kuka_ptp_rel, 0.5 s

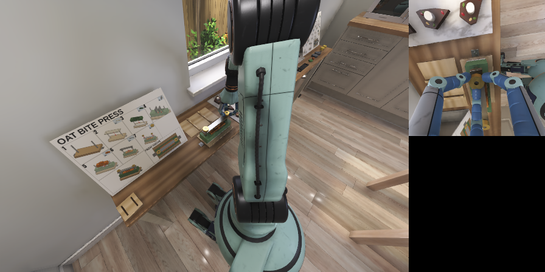R joints 55 14 112 13 48 166, 243 -352 114, 0 0 -100, -66 75 -1, 24, tips 0 -21 146, 17 9 145, -17 10 145. Torso joints 147. Base. Camera 27 150 628, 35 -48 -81, -81 -59 0

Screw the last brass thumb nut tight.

PTP_REL {A1 0.18, A2 0.08, A3 -0.12, A4 0.11, A5 0.20, A6 -57.59}
GRIP(34.4)
SET_thumb({thumb_x 0.0, thumb_y -8.5, thumb_z 1.5})
SET_index({index_x 8.7, index_y 4.0, index_z 1.7})
SET_middle({middle_x -8.2, middle_y 6.2, middle_z 2.3})
